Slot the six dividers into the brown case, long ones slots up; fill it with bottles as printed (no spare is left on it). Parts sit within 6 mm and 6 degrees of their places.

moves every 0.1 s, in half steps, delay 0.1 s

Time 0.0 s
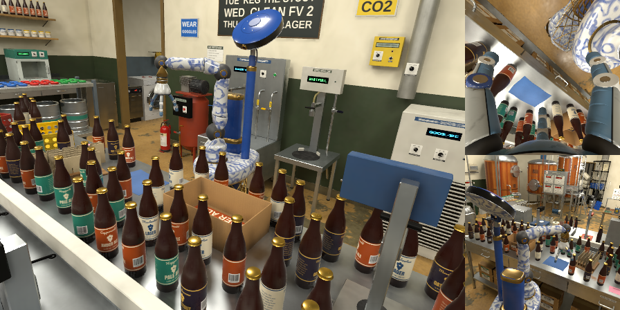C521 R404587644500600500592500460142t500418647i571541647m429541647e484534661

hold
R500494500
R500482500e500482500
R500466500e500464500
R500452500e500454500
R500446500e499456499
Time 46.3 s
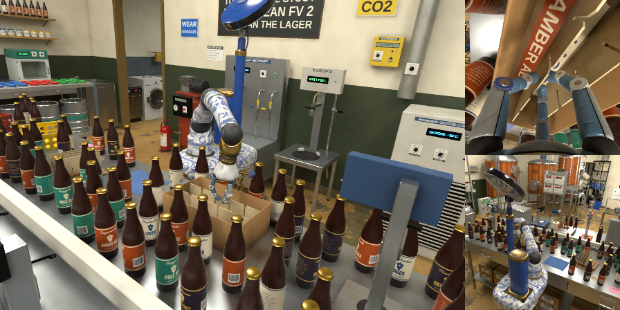C521 R496632485492600506441500419016t500484646i514508647m486508647e477554558

hold
hold
hold
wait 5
Rt500498500i501501500m498501500
Rt500495500i504503500m496503500
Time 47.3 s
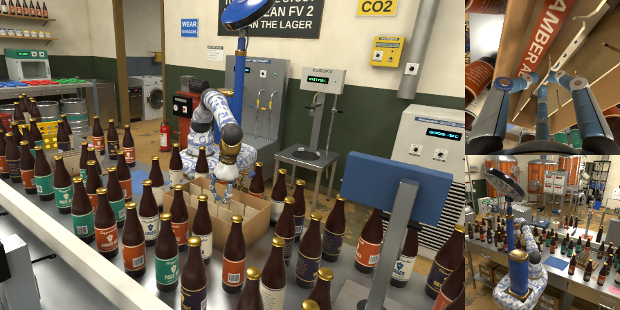C521 R496632485492600506441500419016t500484646i514508647m486508647e477554558

hold
hold
hold
Rm499500500
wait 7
R500472500
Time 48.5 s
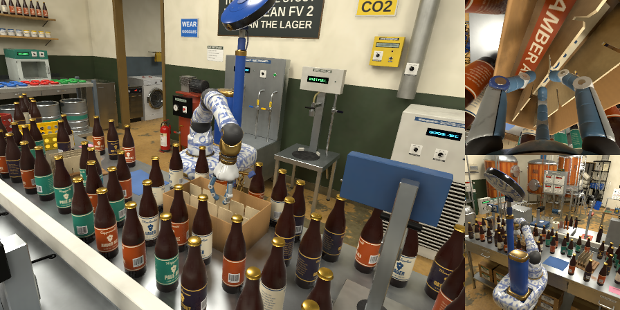C521 R496632485492600506441500419026t500479646i518511647m482510647e477554558

R493444504
R466434523
R437442541
R418452554500494500500
R413460557500488500500
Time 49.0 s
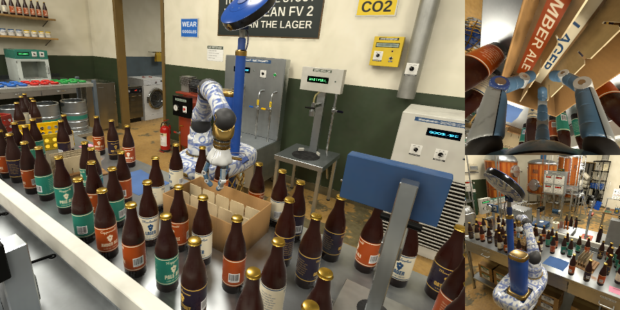C521 R485618491493600505442500418026t500479646i518511647m482510647e471540566

R407466560503482500500
R407470560503478500500
R406472558501474499500
R404476560501474499500
R404480560503476500500
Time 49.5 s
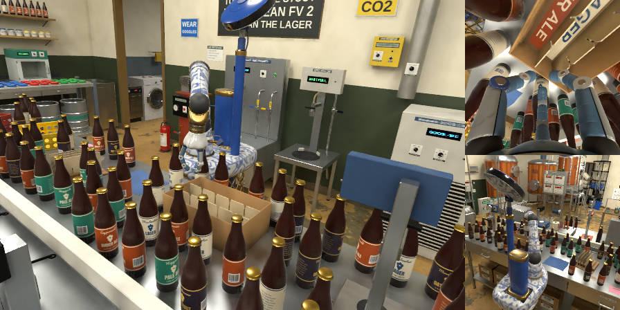C521 R464611505493600503458500409026t500479646i518511647m482510647e461527580

R404482557501476501500
R403484556501474501500
R401486557501474499500
R401488554501476499500
R401488554503476500500
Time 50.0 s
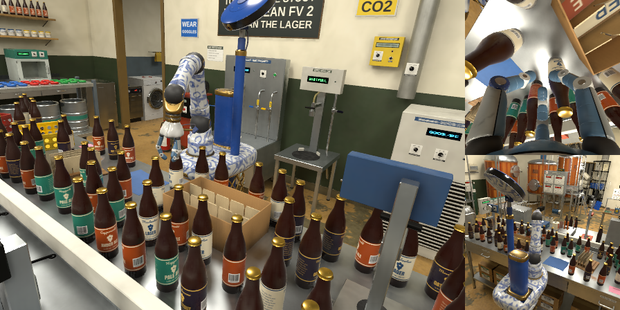C521 R438606520493600502479500402026t500479646i518511647m482510647e454519595

R401490554503476500500
R401490551500476500500
R398492551500476500500
R398492549501478501500
R398494549503478500500
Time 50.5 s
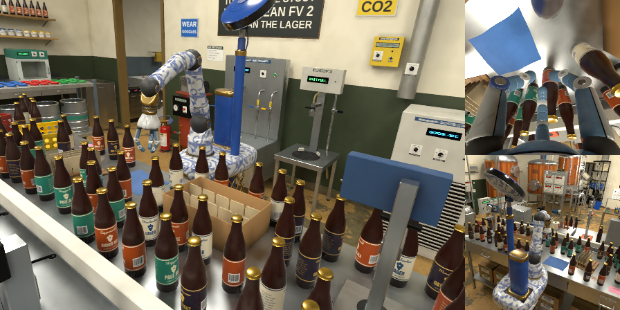C521 R412604534493600500501500400026t500479646i518511647m482510647e449517605

R398494549501476499500
R398494549500476500500
R397494547500478500500
R398498546500478500500
R398500546500476500500
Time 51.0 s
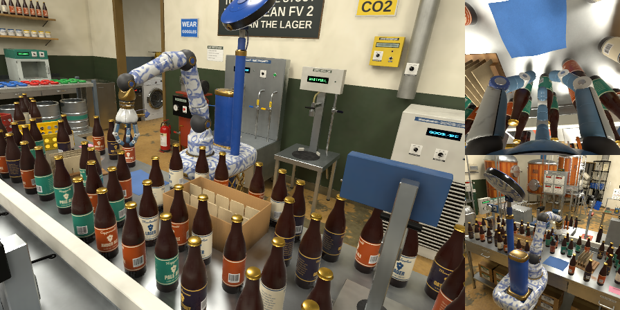C521 R385603547494600499522500402026t500479646i518511647m482510647e442517606

R397500547500476500500
R394500547500476500500
R397504544499478501500
R396506546500476503500
R398508546501476501500
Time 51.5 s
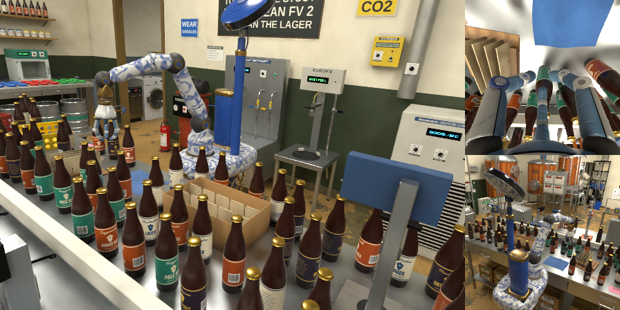C521 R358603559495600498542500409026t500479646i518511647m482510647e430522604

R397510544500476500500
R398516543499478501500
R397522544499476501500
R398528543500476500500
R400532542500478500500
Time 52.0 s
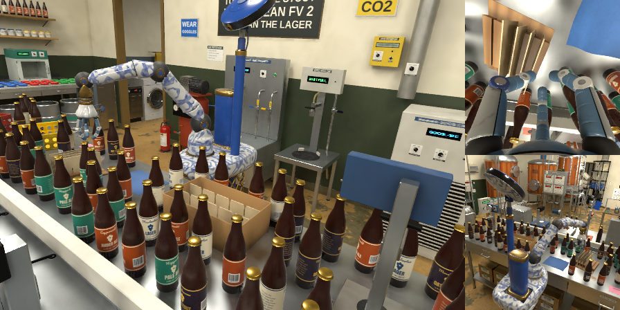C521 R331607571496600497561500421026t500479646i518511647m482510647e411532603

R404538540499482501500
R414540536499488501500
R431538527500494503500
R451530519
R475516509
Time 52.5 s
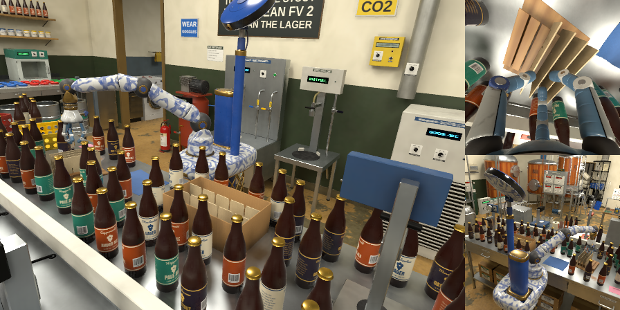C521 R309617581497600497570499428026t500479646i518511647m482510647e389555606

hold
hold
hold
hold
R499518499t500502500i497498500m502499500
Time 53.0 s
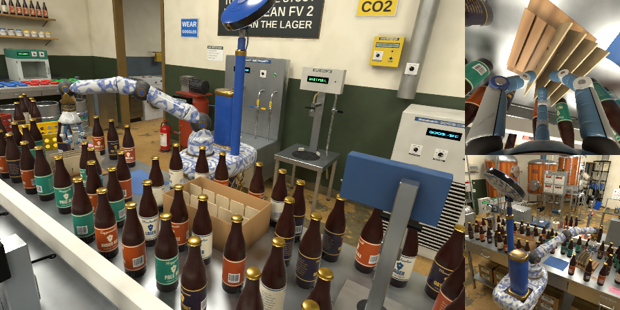C521 R308618581496600496570500428026t500479646i518511647m482510647e388556606

R499536499500498500500t500502499i496498498m503498498
R499542499t500509497i488493494m512493495
R500538500t500501500i499499500m501500500
R500536500t500505498i492495497m507496497
R500532500t500498502i505503503m496502503
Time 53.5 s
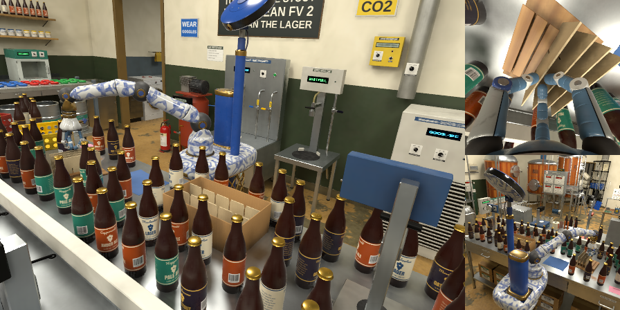C521 R307627581497600496570500429013t500484645i511507645m488507644e388557605

R500518500t500503500i497498499m504498499
Rt500497502i505503503m496502503
Rt500498501
R500500500
Rt500501500i499499500m501500500
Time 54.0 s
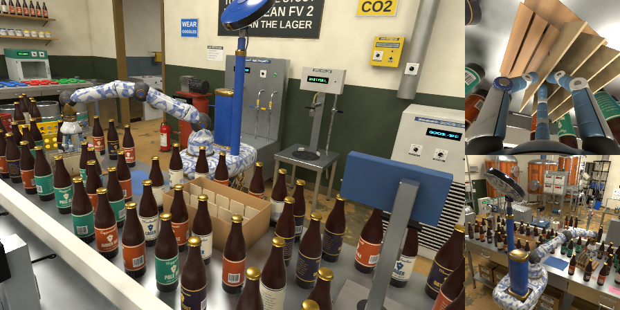C521 R307630581496600496570500429016t500483646i514508647m486508647e388557605

Rt500505500i495497500m505497500
hold
Rt500505500i495497500m505497500
Rt500505500i495497500m505497500
Rt500501500i495497500m505497500
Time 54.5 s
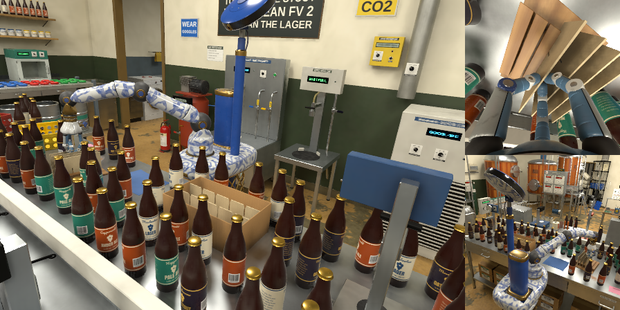C521 R307630581496600496570500429006t500488647i509505647m491505647e388557605

Rt500503498i496497497m504497497
Rt500511493i487492490m513492490
Rt500519489i479487483m521487483
Rt500521487i476485480m523486480
Rt500520488i477486481m523486482
Rm522486482
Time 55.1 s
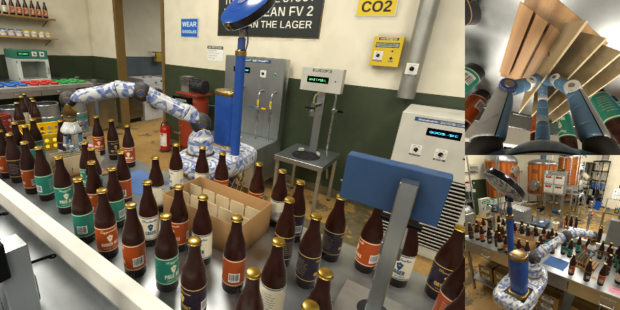C521 R307630581496600496570500429000t500490646i505504646m495504645e388557605

Ri477486481m523486481
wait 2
R500478500
R500454500
R501438501
R501434501
R501430499500500500500
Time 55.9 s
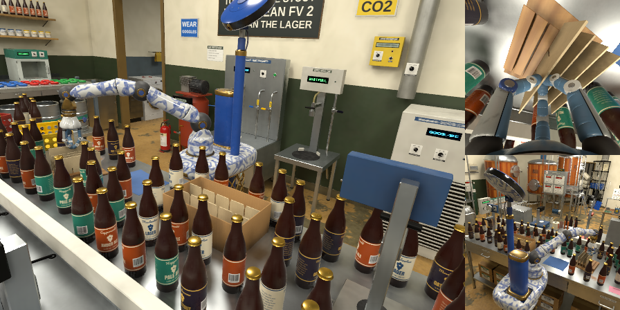C521 R307622581496600496570500429000t500490646i505504646m495504645e388556606

R503428500501500501500
R508426500504500504500
R518428501507500507500
R535434501
R551440500
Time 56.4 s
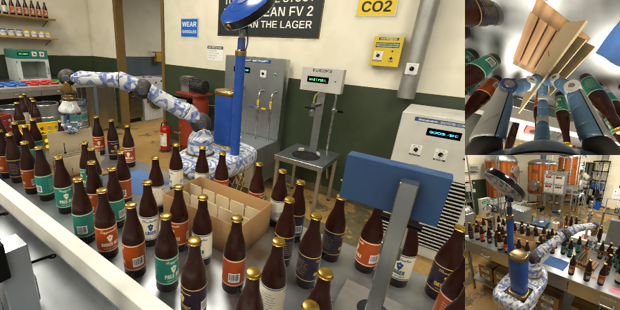C521 R309604581493600499570504429000t500490646i505504646m495504645e391552605

R569444490
R588446477
R599446468
R600446467
R597448464
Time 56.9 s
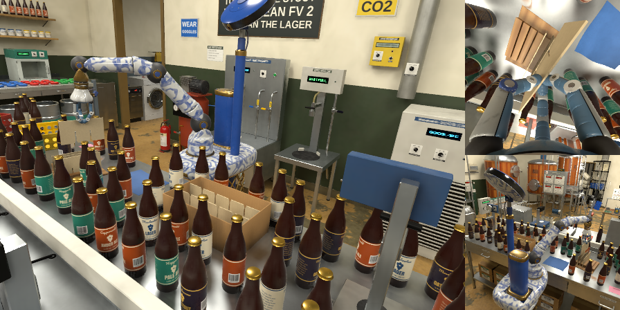C521 R331587576492600500570506429000t500490646i505504646m495504645e414529607

R597450464
R599452463
R599456460
R600460456
R600462453501498496500
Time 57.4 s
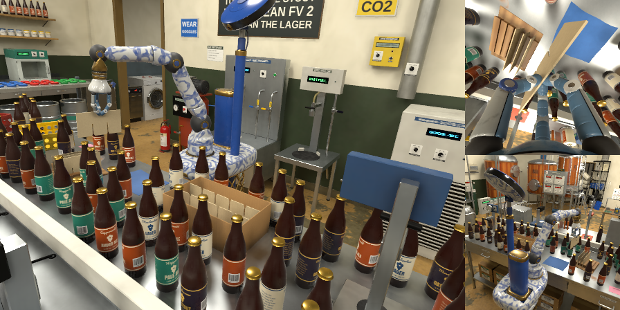C521 R356575566492600500570506429000t500490646i505504646m495504645e432519610

R597466450501496496500
R597472447501496496500
R596476443500496497500
R597480442500496497500
R596484437500496497500
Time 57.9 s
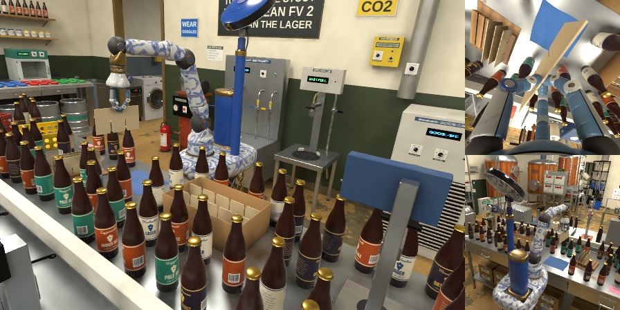C521 R380568554493600500572505431000t500490646i505504646m495504645e441516611

R596488437500496497500
R596490434500496497500
R594494436500496497500
R596498434500496497500
R593502434500496497500
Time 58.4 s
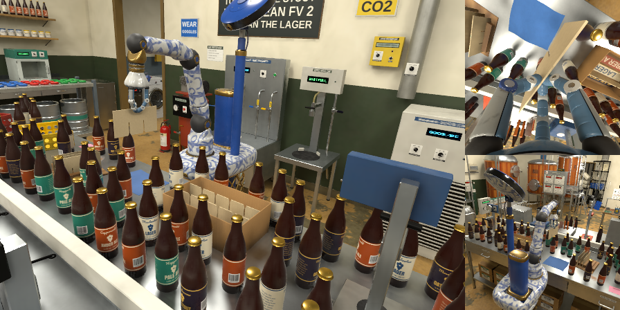C521 R405565537494600500574504433000t500490646i505504646m495504645e446516608

R593504434499496496500
R594508433499496496500
R593514434499496499500
R592518433499496499500
R590522434500496497500
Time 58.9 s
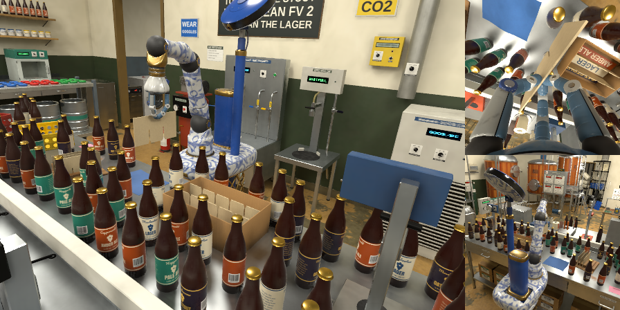C521 R432567518496600500577503436000t500490646i505504646m495504645e448520596

R589528436499496496500e521522445
R590536437497496497500e524524445
R590540440499494499500e524530445
R585546440
R585550440499496496500
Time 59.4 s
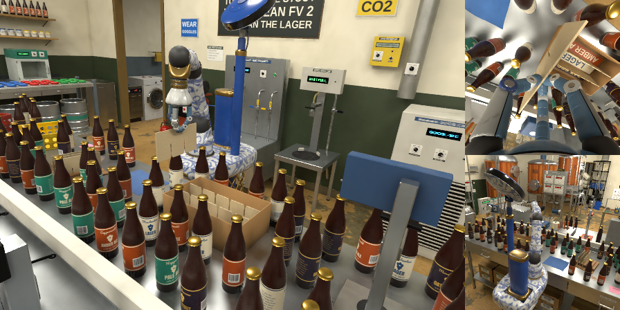C521 R454575503498600500579502439000t500490646i505504646m495504645e452525583

R583554442499496496500
R580556444497496497500
R579560446499496499500
R573558452
R558550462499498499500
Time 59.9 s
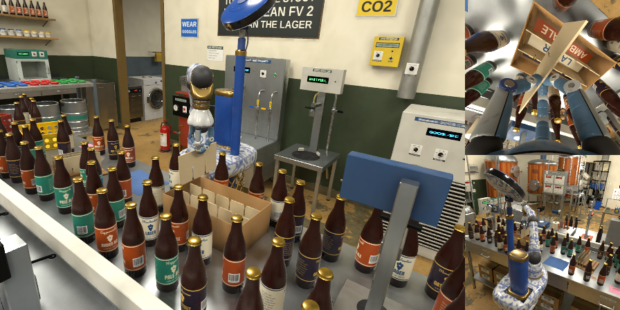C521 R475589488499600501581501442000t500490646i505504646m495504645e461538567

R541536473
R520518486
R508506494
hold
hold
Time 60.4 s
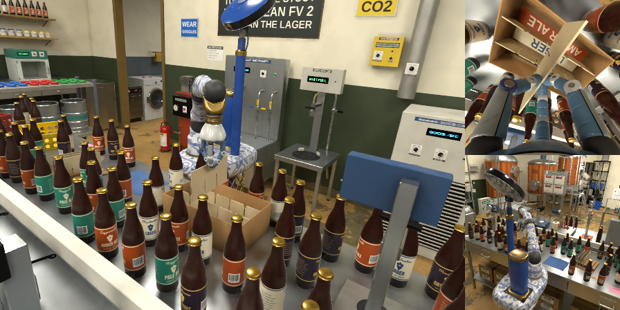C521 R485598482500600500582500442000t500490646i505504646m495504645e466547560

R497508503500502500500
R497516506503504500500
R499518504
R500518503
R499514501
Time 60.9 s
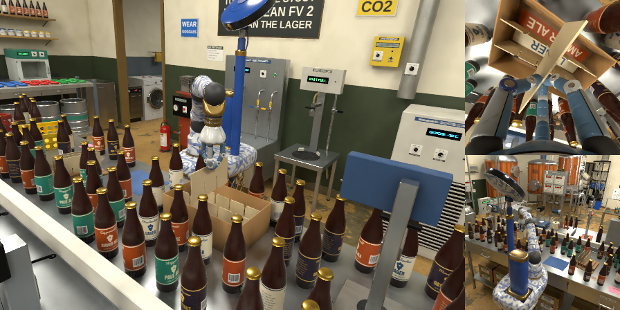C521 R485600483500600501581501441000t500490646i505504646m495504645e466546561

R497510497
R496510496
R496512496
R499514499
R501516501499502501500
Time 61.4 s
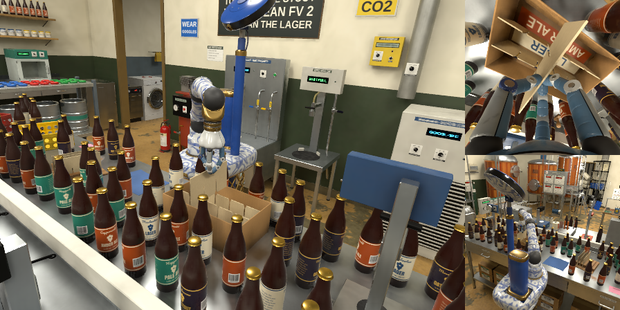C521 R484604482500600501581501441000t500490646i505504646m495504645e465546560

R503522506497502503500
R504524507496500504500
R503528506
R501532504496500501500
R500534503496500501500
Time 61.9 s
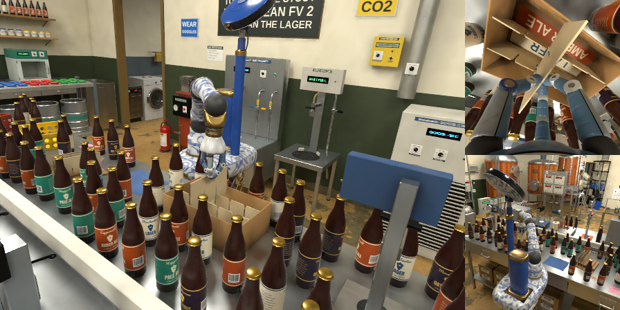C521 R485610483498600499580502441000t500490646i505504646m495504645e465544562

R501534504
R500534503499500501500
R499532501
R499530501
R499534501
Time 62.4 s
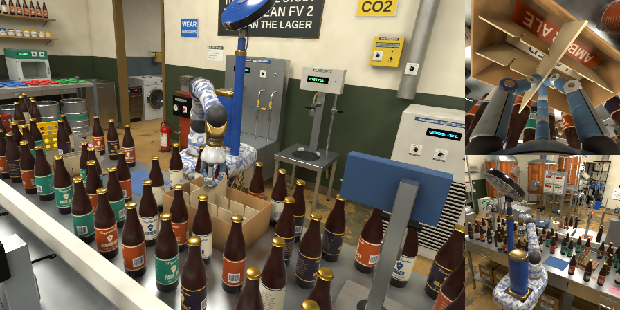C521 R485619484496600497580501440000t500490646i505504646m495504645e465543563

R499540501
R499544501
R499534501
R500524500
R500518500
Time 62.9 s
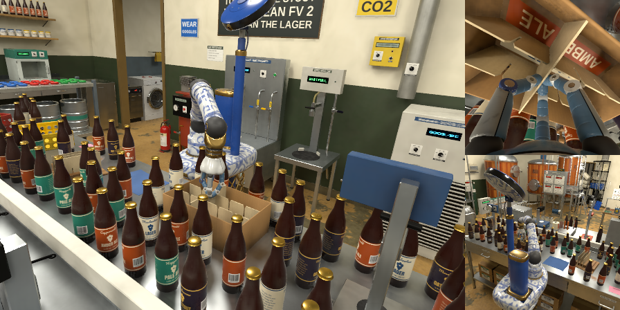C521 R485629484496600497580501440000t500490646i505504646m495504645e465545561

R500516500
hold
hold
hold
R500502500
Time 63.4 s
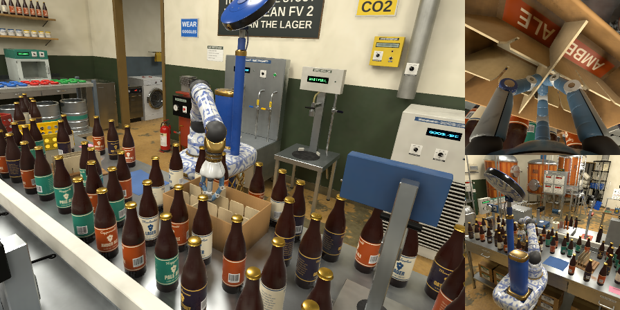C521 R485632484496600497580501440000t500490646i505504645m495504645e465546561

hold
hold
Rt500510495i487492492m512492492
Rt500500501i499500500m501500500
Rt500499500i501500500m499500500
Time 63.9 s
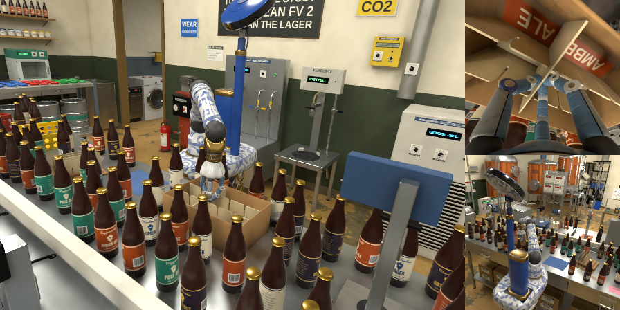C521 R485632484496600497580501440000t500490646i505504646m495504645e465546561

Rt500499499i501500499m499500499
Rt500499499i502500499m499500499
Rt500498500i502501500m498501500
Rt500492500i508504500m492504500
Rt500491500i509505501m491504501
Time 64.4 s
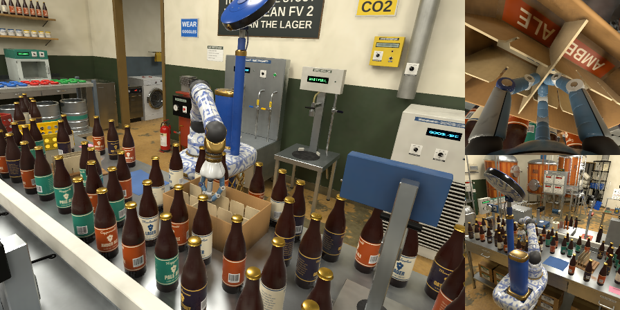C521 R485632484496600497580501440006t500486646i508506646m492506645e465546561

Rt500495500m493503501
R501500501t500500501m496502501
Ri506502502m495502502
Ri507502502m495502502
Ri508502502m495502502
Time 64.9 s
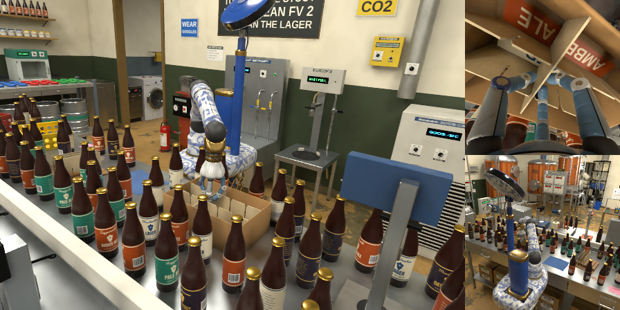C521 R485632484496600497580501440018t500481647i513509645m487509646e465546561

Rm494502502
Ri509502503
R500486500t500502500i505500502m496500501
R500458500
R485438513i503500501m498500501
R458436537i499500500m501500500
R434442555
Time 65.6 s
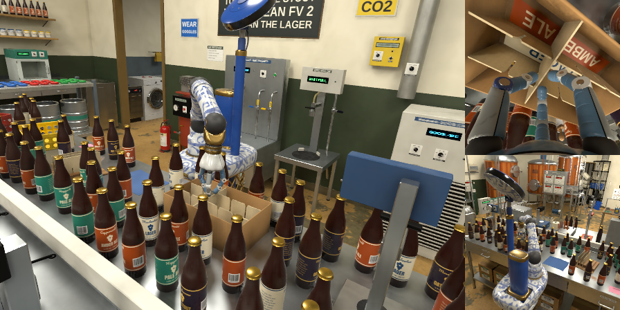C521 R483623485497600497580501440021t500483647i517509647m483509647e464543563

R424450563i498500500
R418456565503502500500
R417460567
R417464567503502500500m501500500
R415466565503504500500
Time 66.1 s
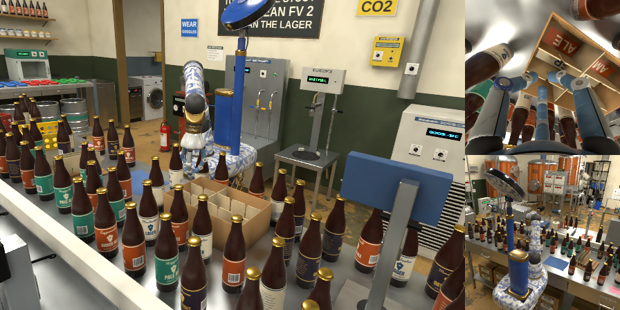C521 R463611502497600497580501440019t500483647i515509647m484509647e455527580

R411470567503504500500
R411474564
R407476563503502500500
R406478558503504500500
R404482557503504500500
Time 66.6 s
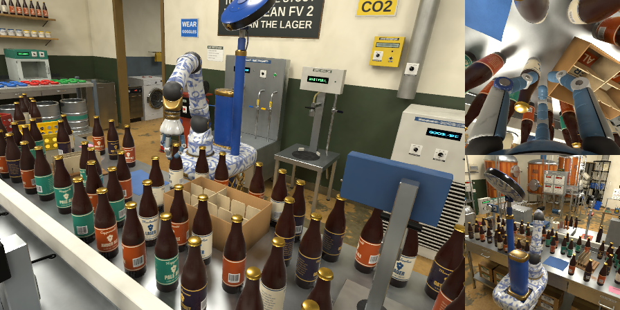C521 R440604519497600498578501437019t500483647i515509647m485509647e450519597

R403486556
R401488554501502499500
R400488550501504499500
R400490550
R400494547501504501500
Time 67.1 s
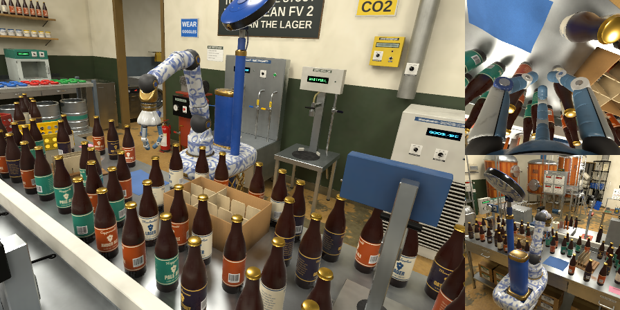C521 R411600534499600498576500435019t500483647i515509647m485509647e446516607

R400496547
R398498546503502500500
R398498546501502499500
R397500544500504500500
R397502544
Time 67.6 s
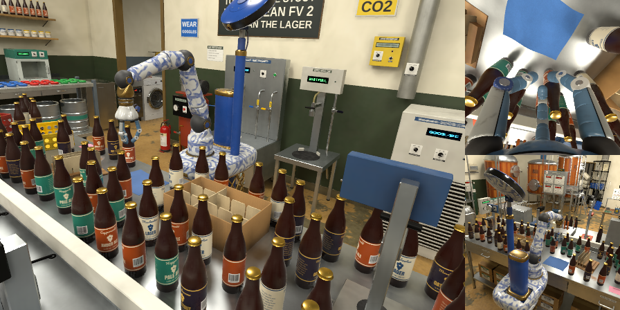C521 R387599545500600499575500434019t500483647i515509647m485509647e440518607

R396504543501504501500
R397506542
R398508540501502501500
R398512540500502500500
R397516542500504500500
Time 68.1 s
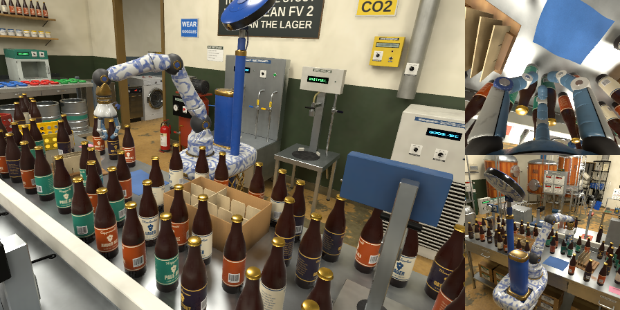C521 R360601556500600500573500432019t500483647i515509647m485509647e427523604

R397518542
R398522540501504501500
R401528540
R401534540
R403540539499502501500
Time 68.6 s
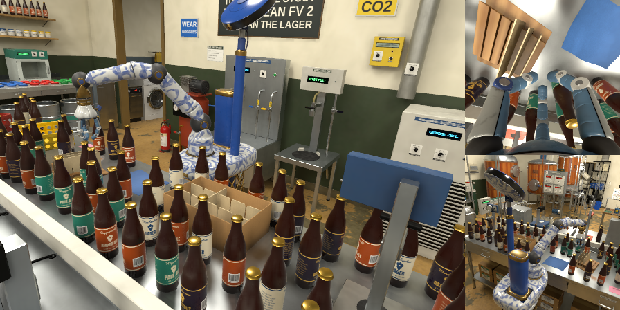C521 R334607567501600501571500430019t500483647i515509647m485509647e409534601

R408544536499504501500
R424544529
R444536520
R465524513
R484510504
